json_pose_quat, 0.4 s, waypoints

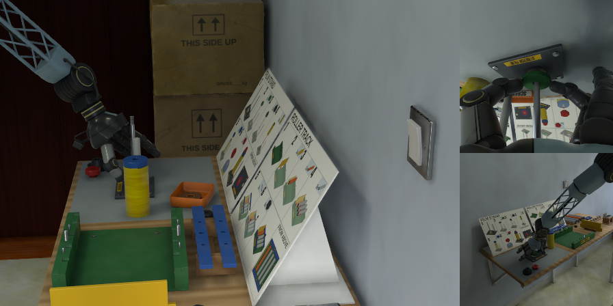R 407 754 39, 52 5 -85, -4 100 3, 47, tips 0 -36 158, 30 111 168, 0 34 160, -30 110 168. Camera 1217 -962 723, -29 90 -32, 95 30 -1
{"arm": {"position": [0.407, 0.754, 0.039], "rotation": [0.271, -0.018, 0.962, 0.019], "gripper": 0.047, "thumb": [0.000, -0.036, 0.158], "index": [0.030, 0.111, 0.168], "middle": [0.000, 0.034, 0.160], "ring": [-0.030, 0.110, 0.168]}}

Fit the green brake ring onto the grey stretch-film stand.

{"arm": {"position": [0.407, 0.753, 0.025], "rotation": [0.270, -0.019, 0.962, 0.021], "gripper": 0.032, "thumb": [0.000, -0.035, 0.158], "middle": [0.000, 0.031, 0.159], "ring": [-0.030, 0.111, 0.167]}}
